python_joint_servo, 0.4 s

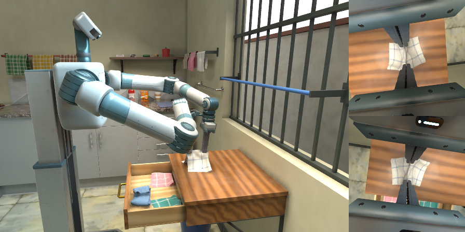R joints 63 17 -76 108 56 -101 84, 556 -3 909, 19 0 -98, 0 -100 0, 3. L joints 85 10 -101 75 93 -80 -116, 641 -3 907, -10 0 -99, 0 100 0, 2. Torso joints 772. Base. Camera 302 -1116 1372, 15 96 -23, 99 -16 -1
right.servo_j([1.105, 0.289, -1.334, 1.887, 0.970, -1.769, 1.458])
right.gripper.move(0.003)
left.servo_j([1.480, 0.174, -1.759, 1.301, 1.629, -1.390, -2.017])
left.gripper.move(0.002)
torso.move(0.772)
base.move(0.000, 0.000, 0.000)

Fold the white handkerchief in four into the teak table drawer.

right.servo_j([1.249, 0.303, -1.402, 2.006, 1.083, -1.774, 1.610])
right.gripper.move(0.000)
left.servo_j([1.558, 0.214, -1.733, 1.440, 1.657, -1.431, -1.922])
left.gripper.move(0.005)
